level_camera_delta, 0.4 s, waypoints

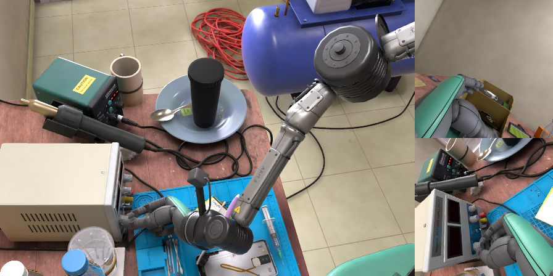R -121 794 393, -95 30 -8, 11 57 81, 0, tips 15 36 124, 16 58 125, 6 43 72, -10 40 63, -21 39 57. L 314 646 -23, -94 19 30, 35 41 84, 96, tips 15 12 123, 21 -106 124, 4 -106 125, -13 -107 122, -28 -104 102. Camera 855, 2 80 59, 100 -3 0

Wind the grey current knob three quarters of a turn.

R500500502445507504501t504529486i505472486m500500495r500500495l500501496 L500500500
